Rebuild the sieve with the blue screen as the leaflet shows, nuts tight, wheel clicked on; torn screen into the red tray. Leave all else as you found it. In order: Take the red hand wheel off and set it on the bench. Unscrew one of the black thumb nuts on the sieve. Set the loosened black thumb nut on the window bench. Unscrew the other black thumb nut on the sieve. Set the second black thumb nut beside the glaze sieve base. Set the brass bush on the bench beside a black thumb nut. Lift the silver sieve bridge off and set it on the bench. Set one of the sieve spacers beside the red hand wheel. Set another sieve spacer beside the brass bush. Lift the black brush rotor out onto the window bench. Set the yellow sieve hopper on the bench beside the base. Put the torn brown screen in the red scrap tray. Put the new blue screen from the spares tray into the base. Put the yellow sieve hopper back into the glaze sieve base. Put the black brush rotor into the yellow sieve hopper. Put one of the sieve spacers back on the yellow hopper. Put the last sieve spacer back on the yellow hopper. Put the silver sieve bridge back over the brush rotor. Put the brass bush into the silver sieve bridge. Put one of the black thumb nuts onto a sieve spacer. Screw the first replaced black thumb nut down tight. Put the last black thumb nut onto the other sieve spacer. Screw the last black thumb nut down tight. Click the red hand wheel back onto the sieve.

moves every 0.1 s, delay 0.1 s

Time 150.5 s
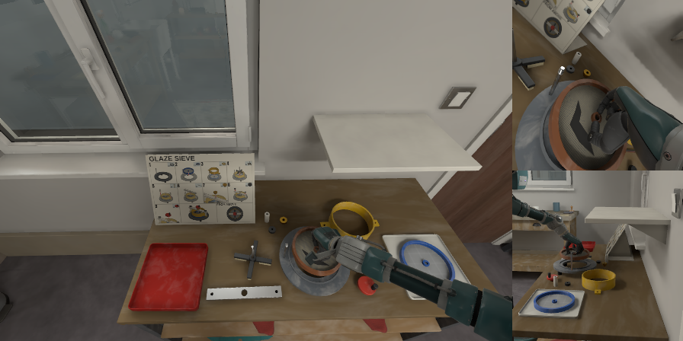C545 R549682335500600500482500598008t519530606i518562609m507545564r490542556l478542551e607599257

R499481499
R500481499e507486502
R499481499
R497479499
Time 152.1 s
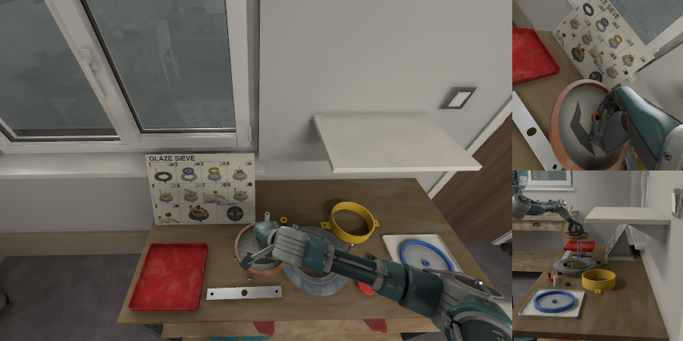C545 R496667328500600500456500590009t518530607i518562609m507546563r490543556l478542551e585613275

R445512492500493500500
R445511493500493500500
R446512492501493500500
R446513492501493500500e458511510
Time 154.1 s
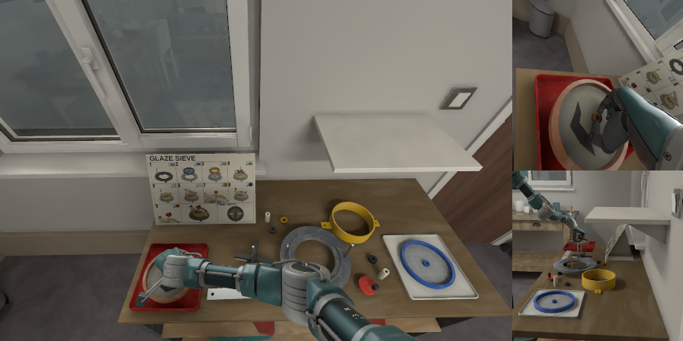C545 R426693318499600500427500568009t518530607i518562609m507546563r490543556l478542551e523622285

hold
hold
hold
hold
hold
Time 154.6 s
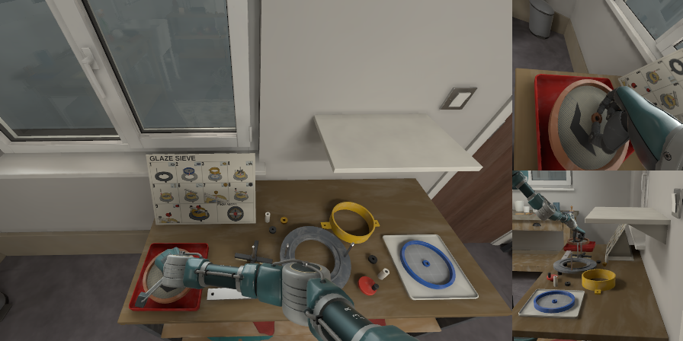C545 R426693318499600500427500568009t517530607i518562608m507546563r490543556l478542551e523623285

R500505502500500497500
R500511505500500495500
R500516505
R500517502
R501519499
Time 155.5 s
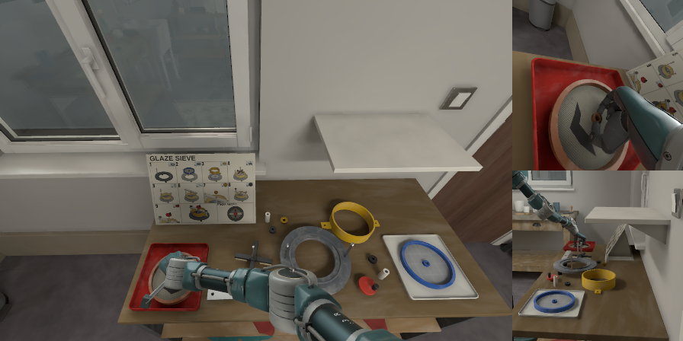C545 R426704320504600500427503568009t517530607i518562608m507546563r490543556l478542551e516623282

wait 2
Rt500504498i501494497
Rt500501500i500500501
R501502499t500499500i500501500
R501501499t500498500i500502500
Rt500497500i500502500
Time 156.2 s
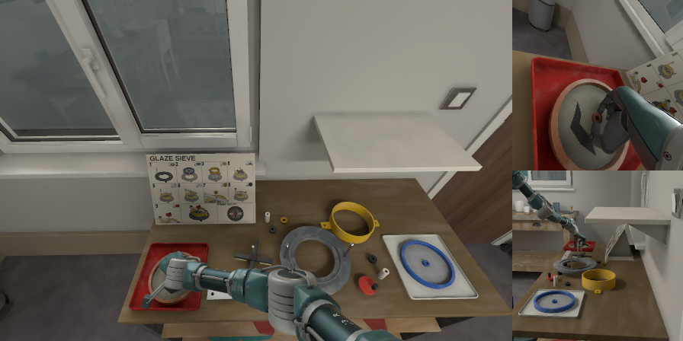C545 R426705320503600500427503568011t517528607i518563607m507546563r490543556l478542551e516623282

R500498499t499497500i499503500
R500487499t499491500i498511501m500499504r500498503l501498502
R502473499500501500500t499490499i498514500m500498507r500499503l501497503
R510456499501506500500t500493499i499509500m500498507r500498506l501498506e525497513
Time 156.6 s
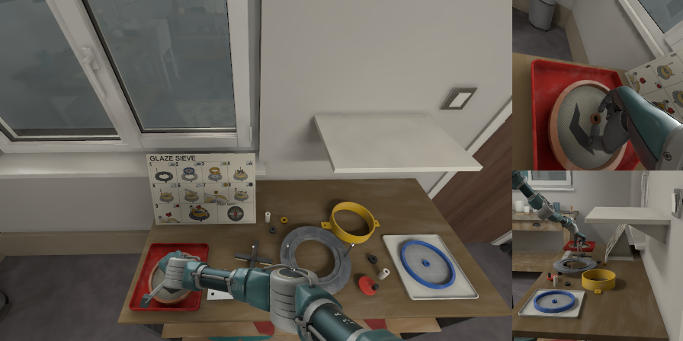C545 R426700320504600500427503568023t516520607i517572608m507544566r490542558l479540553e519623283

R522447500501512500500m500499507e534498513
R541454501500514500500l500500503e546501509
R559470502500514500500t500501500r500500502l500500502e557504503
R570480502500514500500m500500502r500500502l500500502e562503498
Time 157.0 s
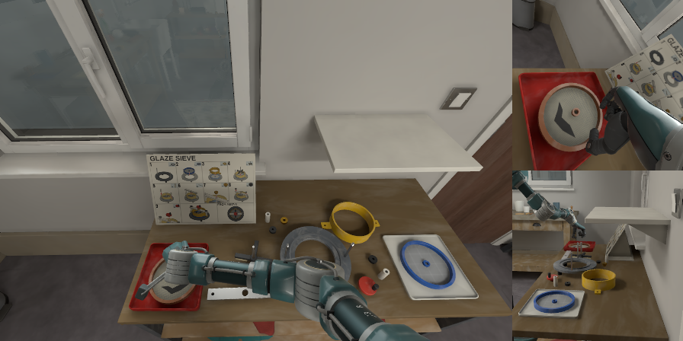C545 R441683321503600500440502580027t516518606i516576607m507543573r490541563l478539557e536623287

R571482502500514500500r500500502e562500494
R570482502499514499500r500500502e559496491
R569483503500514499500l501500501e558493489
R569483503500514500500r500499501e557490487
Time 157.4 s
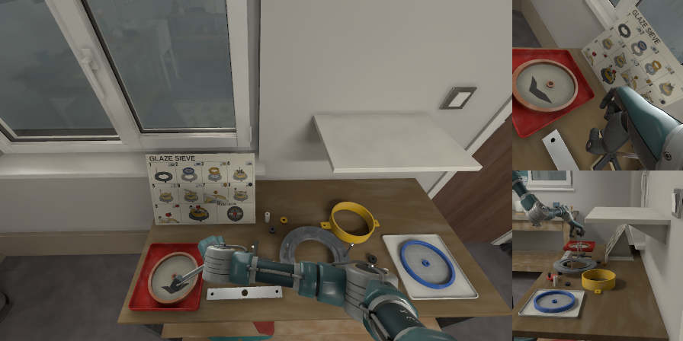C545 R465676322503600500454502589026t516519606i516576607m507543574r490541565l478539559e554623284

R570483502500513500500e557486484
R570482502500513499500e555482482
R569482502500514499500e553479481
R569483502500514500500e551475479
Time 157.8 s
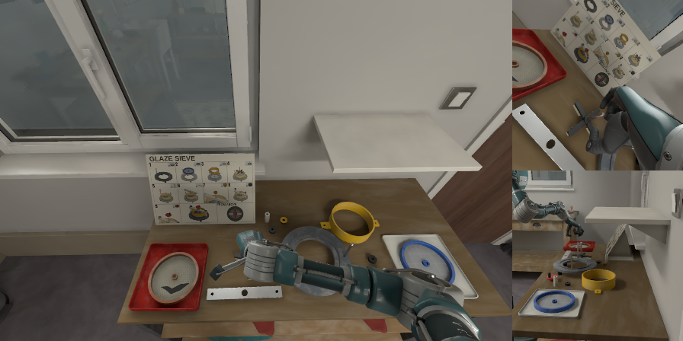C545 R493669324502600500471501596026t516519606i516576607m507543575r490540566l479539560e577618278

R569483503500514500500e550471477
R569486503500513500500e547468475
R569491503500513499500e543466474
R570495503500514499500
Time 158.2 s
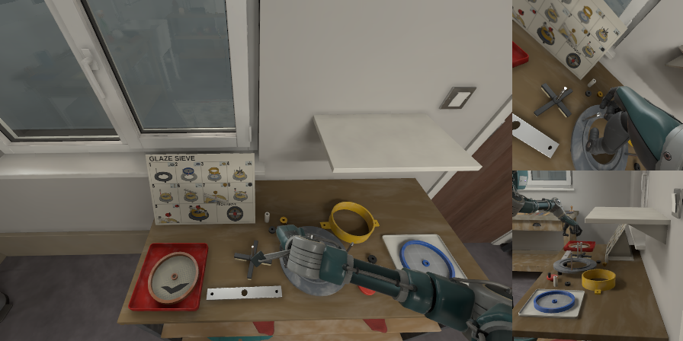C545 R525663325502600500492501600026t516519606i516576607m507543575r490540566l479539560e601603266

R571498503500514500500
R571499503500513500500
R571499502500513500500
R570499502500514500500
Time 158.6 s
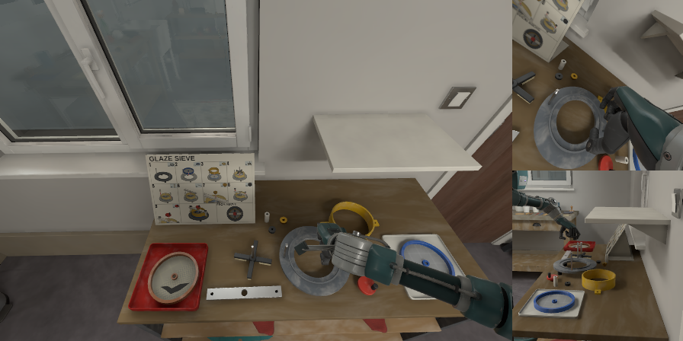C545 R550662327502600499508501600026t516519606i516576607m507543575r490540566l479539560e611592257

R571500503501514500500
R570505503501513500500
R570511502500513500500
R568516503500514500500
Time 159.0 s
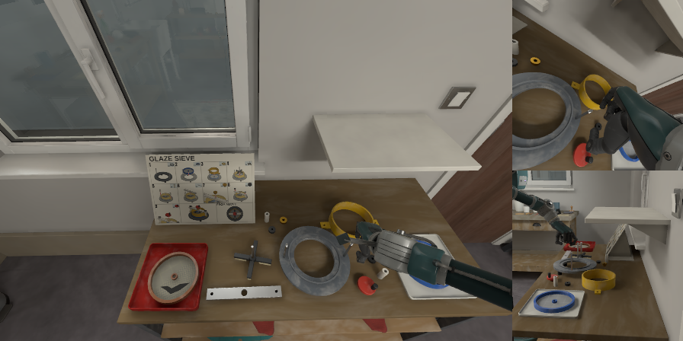C545 R578664328501600499527501596026t516519606i516576607m507543575r490540566l479539560e618578249

R567520503501514500500
R567523502501514499500
R567523502501513499500e500500501
R567522502500513500500
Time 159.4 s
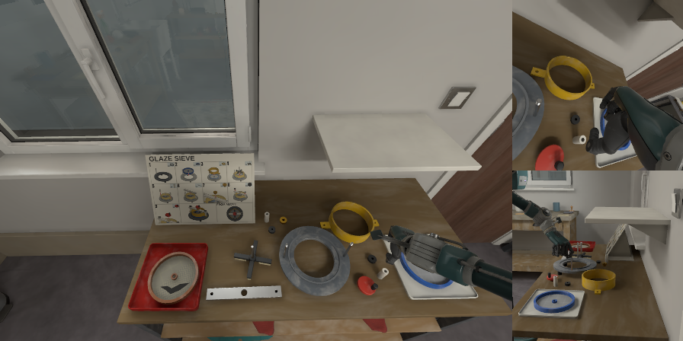C545 R606672330501600499545500589026t516519606i516576607m507543575r490540566l479539560e620574246

R567521503501514500500
R566522502501514500500
R565524502501514499500
R562528503500514499500
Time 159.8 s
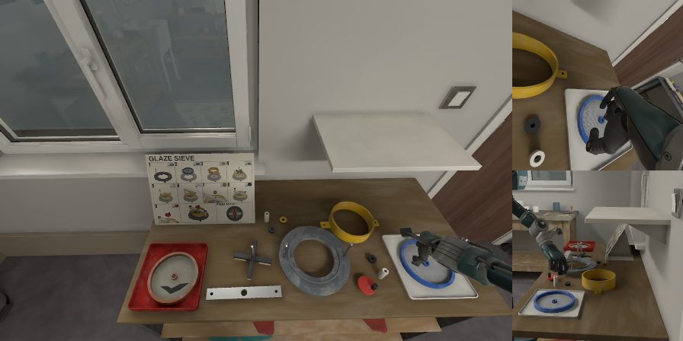C545 R636683331500600500563500578026t516519606i516576607m507543575r490540566l479539560e618580249

R554532502500514499500
R533528501501510499500
R513521500501506499500
R501511499
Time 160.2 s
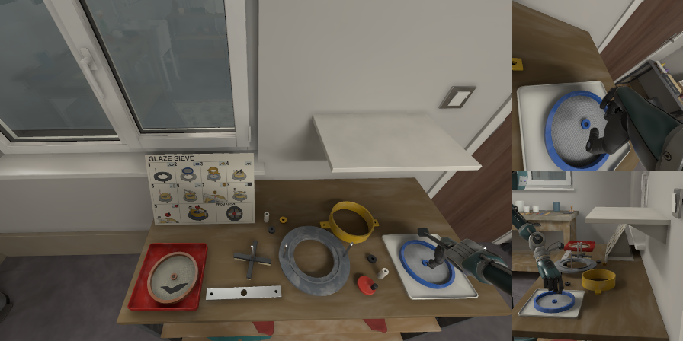C545 R652694332500600500573500568026t516519606i516576607m507543575r490540566l479539560e611591256

R498505499
hold
hold
hold
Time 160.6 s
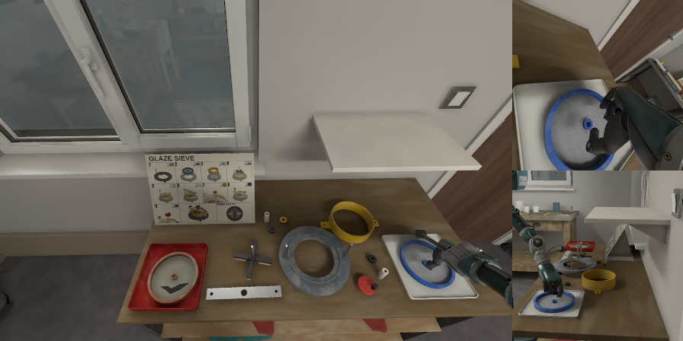C545 R652696332500600500574500567026t516519606i516576607m507543575r490540566l479539560e610593257

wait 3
R497498498
R496498498
hold
hold
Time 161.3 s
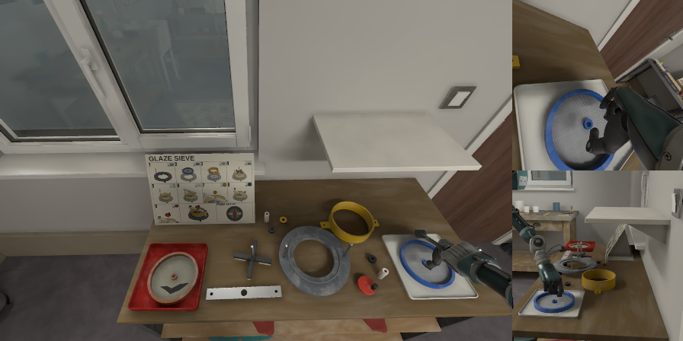C545 R652696332500600500574500567026t516519606i516576607m507543575r490540566l479539560e611593256

hold
R498509497t500504500i500496500
R497519495i500495500
R495523495
R497518496t501502500i501495500
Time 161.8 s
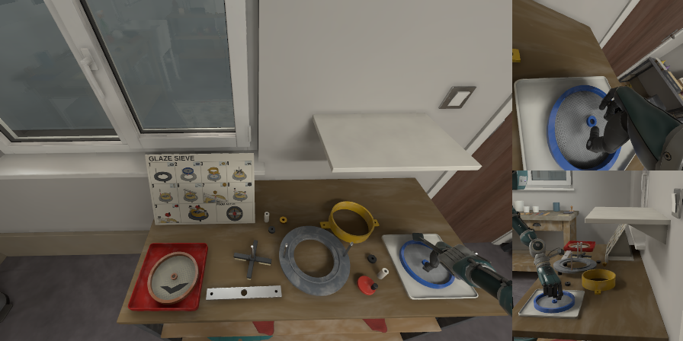C545 R651701331500600500574500567021t516522606i517572607m507543575r490540566l479539560e609596257

R497510497i500495500
R498504497t500501500
R498500498500501500500t499496500i500495500
R497500498i500495500
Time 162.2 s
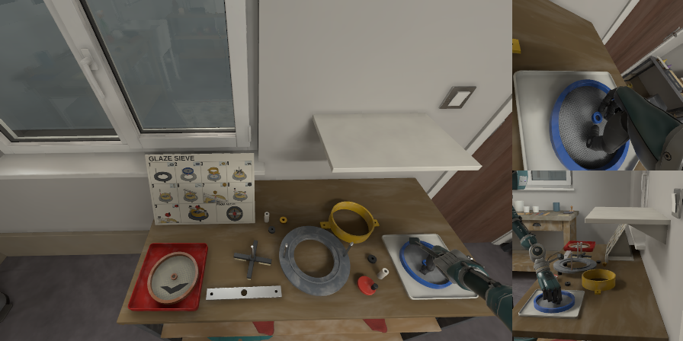C545 R651705331500600500574500567017t517523606i517566608m507543575r490540566l479539560e605600259

R497500499i501495500
Rt500501500i500500499
R497500498t500505499i500498499m500500498r500500499l500500499
Rt501509498i501495497m500500497r500500497l500500497
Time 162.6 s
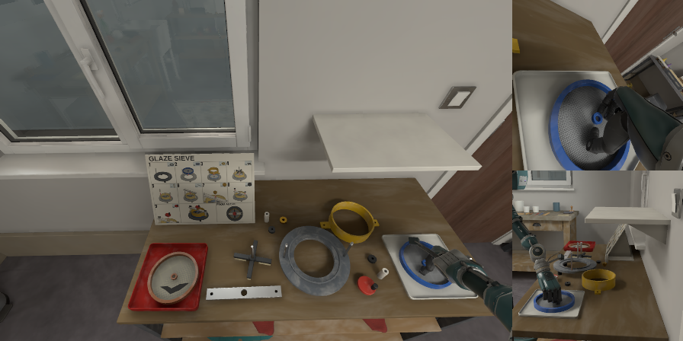C545 R651706331500600500575500567018t516520606i518563607m507543575r490540566l479539560e605601260

Rt501510498i501492497m500500497
R498499498m500500497r500500497
Rt501508499i501493498m500500497r500500497l501501497
R498495498t501508498i501492497m500500497
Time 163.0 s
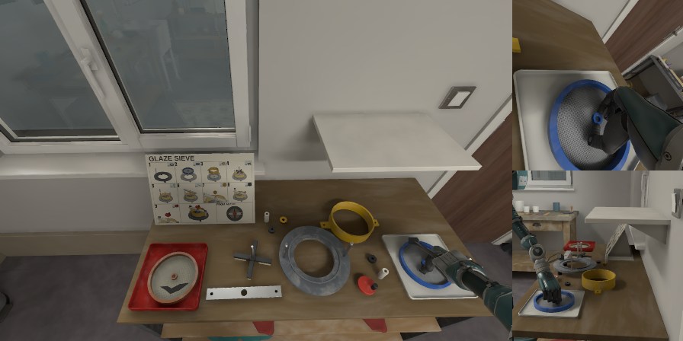C545 R651706331500600500574500567010t517527606i518561606m507543571r490540563l479539557e605601260

R498488498m500500497r500500497
R499481498t500505497m500500497r500501497l500500498
R499477498t500501498i501494497m500500497l500500498
R493471498500497500500m500500497r500501497l500500498e516476492
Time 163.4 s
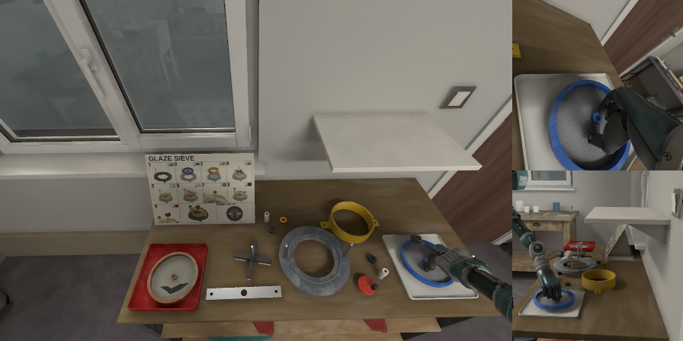C545 R651700331500600500574500567008t517529607i518562608m507543566r490541559l479540553e609596256

R483462499500492500500i501493497l500501498
R471458499500489500500t499503498i501492496m500501498r500501498
R457464499500488500500t500504498i502492496
R449471500500488500500t500505497i502491495m500501499r500502499l500501499
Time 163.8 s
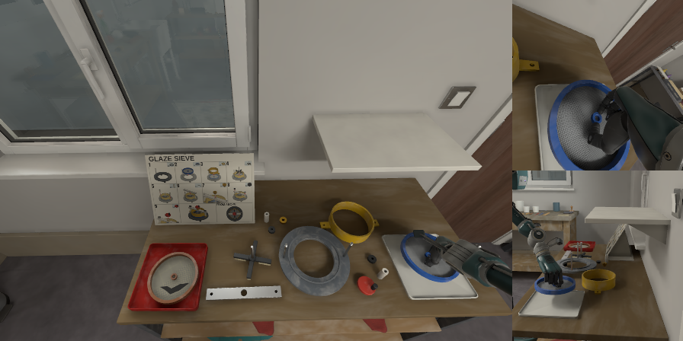C545 R643687331501600500567499574009t517528606i518561608m507544564r490541556l478541551e615585251

R446474501500488501500t500506497i502490495m500501499
R446475501499488501500
R446475501499488501500
R446475501500488500500i502489494
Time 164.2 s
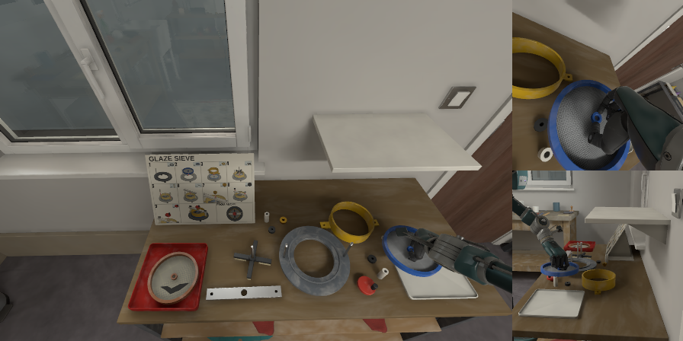C545 R620676332501600500552500585009t517529607i518562608m507545563r490543556l478542550e619575247

R447475501500488500500
R447477501500488501500
R446479502500488501500
R444484502500488500500
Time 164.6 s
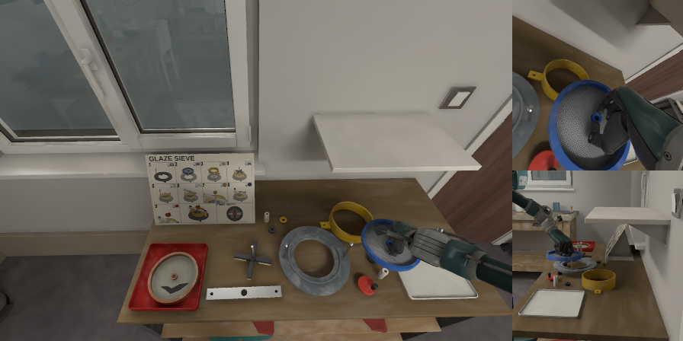C545 R602668333501600500539500592009t517529607i518562608m507545563r490543556l478542550e620572246

R442489502500489500500
R442492501500489501500e494515512
R442494501500488501500e493516514
R443495502500488500500
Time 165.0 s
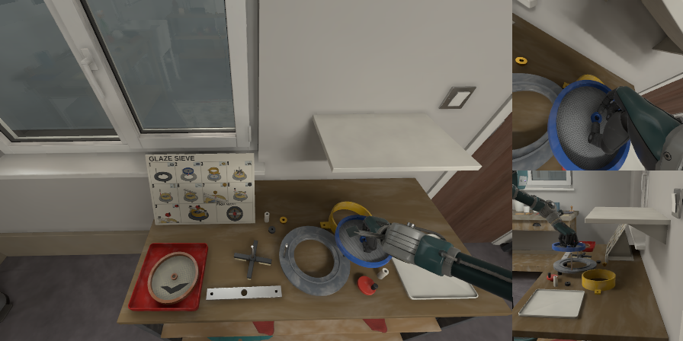C545 R579663334500600500524500597009t517529607i518562608m507545563r490543556l478542550e619577249

R442498501499488500500
R443503501500488500500
R447512501500487500500
R460524500500488500500
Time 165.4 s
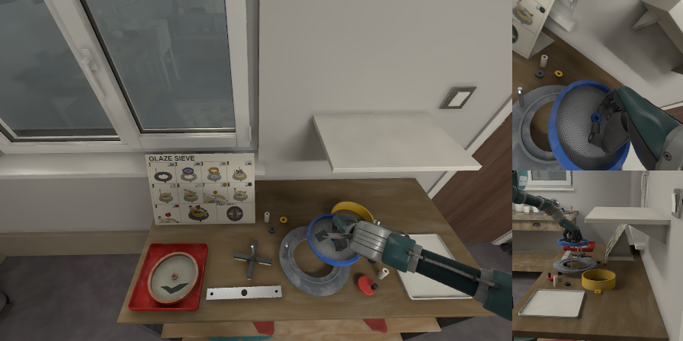C545 R554664334501600500505500600009t517529607i518562608m507545563r490543556l478542550e612589257

R478537500500492500500
R493545499500496500500e488520503
R499547498e488519501
R500540499e489517500
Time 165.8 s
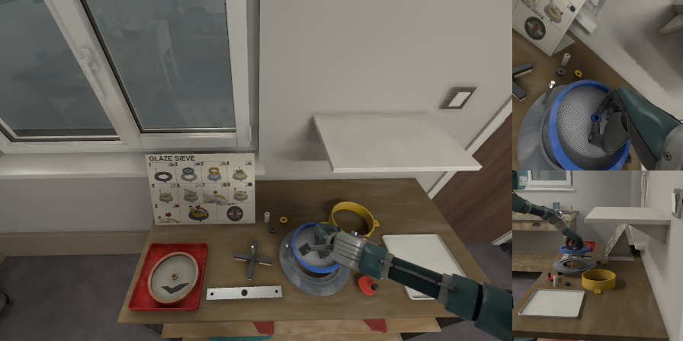C545 R549679335501600499497501600009t517529607i518562608m507545563r490543556l478542550e608597259

R499529499
R499516499
R500507499501500500500
hold
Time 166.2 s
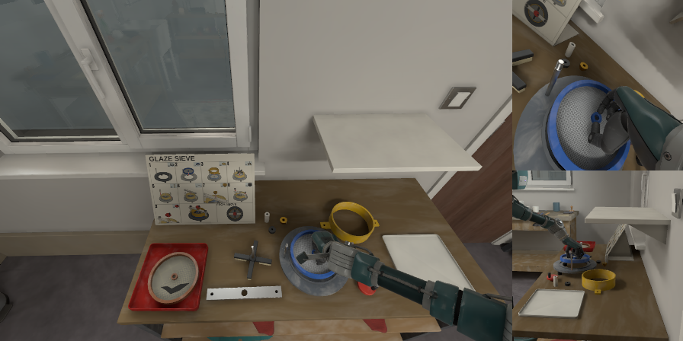C545 R549690335500600500497500600009t517529607i518562608m507545563r490543556l478542550e604603259

Rt498505496
hold
hold
hold
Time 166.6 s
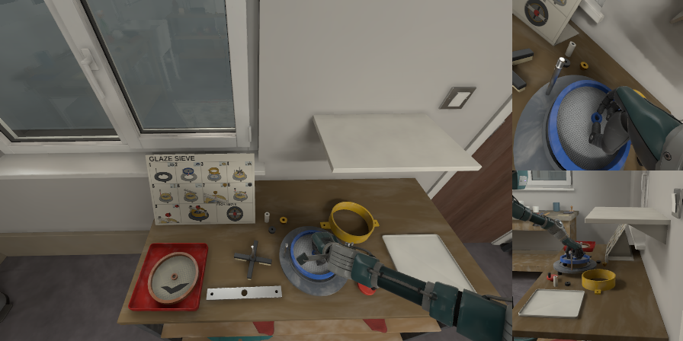C545 R549690335500600500497500600009t516530607i518562608m507545563r490543556l478542550e604604259

hold
R500500500
hold
hold
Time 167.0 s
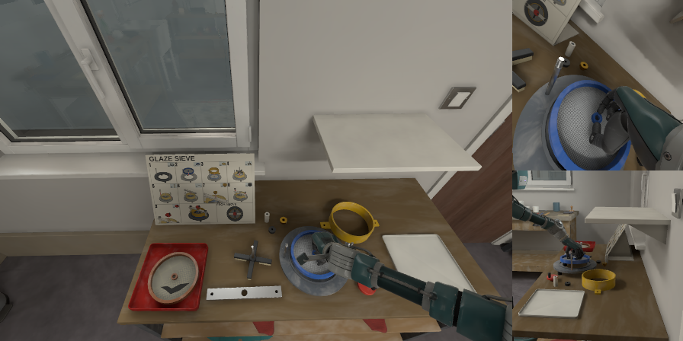C545 R549690335500600500497500600009t515530607i518562608m507545563r490543556l478542550e604604259

hold
R501508499500500503500
R502516499500500505500
R502516499500500504500t501504497
R500509500
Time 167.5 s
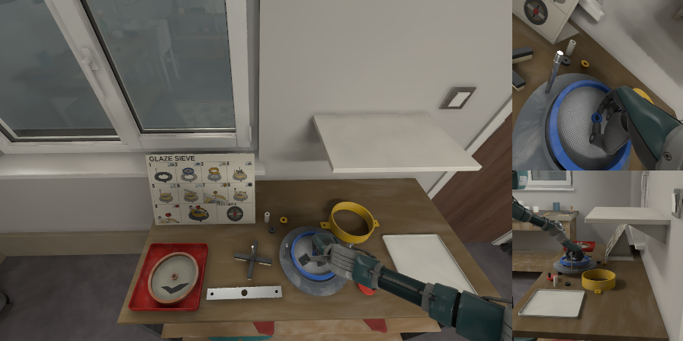C545 R550694335497600500497500600009t515530607i518562608m507545563r490543556l478542550e603605259

hold
R499502499500500500500
hold
hold
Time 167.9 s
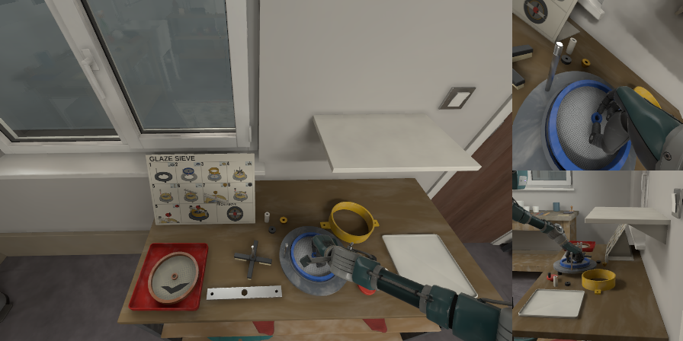C545 R550696335495600500497499600009t516530607i518562608m507545563r490543556l478542550e603606259

Rt500503498i501495497
R500501499t500501500i500499500
R500500499t500499500i500501500
Rt500498500i500502500
R499499500t500497500i500502500
R499497499t500497500i500503500
R499491499t500491500i499509500m500499504r500499504l500499503
R499484498t499489500i499511500m500499506
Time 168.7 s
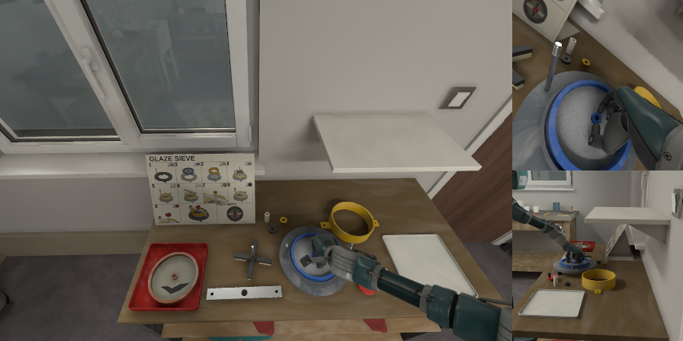C545 R550695335495600500497500600014t516526607i518565608m507545563r490543556l478542551e603605258

R499478499t500493500i499509500m500500506r500498507l501498506
R499478499i499504500m500500506l500499503
R499485499t501501500m500500505r499500503
Rm500499504r500500502l500500502
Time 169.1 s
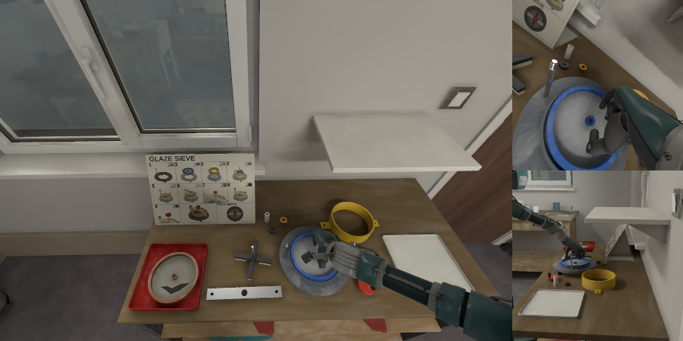C545 R550687335495600500497500600028t516517607i517575608m507544571r490541563l478540556e606601258

Rr500500502
Rm500500501
Rr500500502l501500502
R499499499i500501502m500500502
Rt501496508i500507510m499501512l500500501
Rt501486515i502519516m498514535
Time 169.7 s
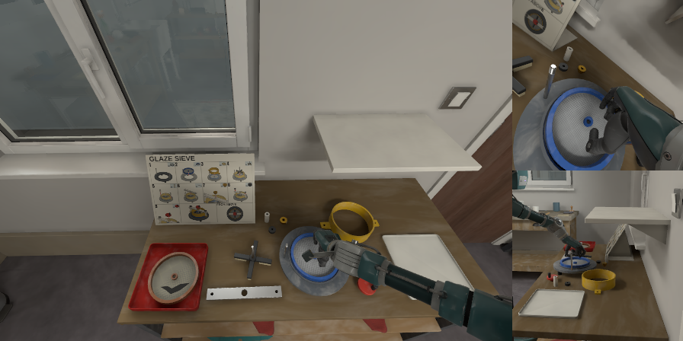C545 R550687335495600500497500600027t516518607i516576609m507543575r490541566l479540559e606601258

Rt500476515i504526513m499537546r500499500
Rt500476508i507521506m501558537
Rt500484502i506510501m502549517l501499501
Rt498492500i504503500m501529503
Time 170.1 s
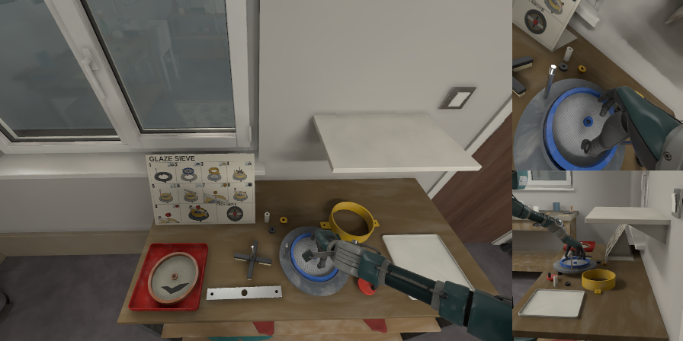C545 R550687335495600500497500600079t517496624i520603625m505577623r490540566l478540559e606601258

hold
hold
R508479502503500500500t499507501i500497501m500498500
R518459505505500499500t500513502i500492501m500492500
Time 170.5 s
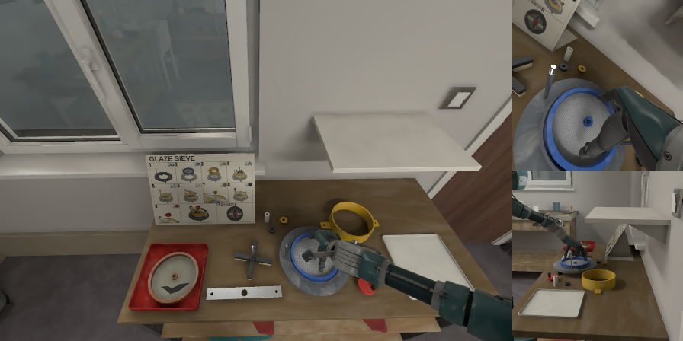C545 R550687335495600500497500600096t515488623i524605625m506606626r490540566l479539560e607600257

R531451510507500499500t500516501i500488500m500489499
R538459512506500499500t500513500m500489499e521461491
R544463515506500499500t500511500i500496498m500488500
R545467516506500499500t500512500i500494499m500487500
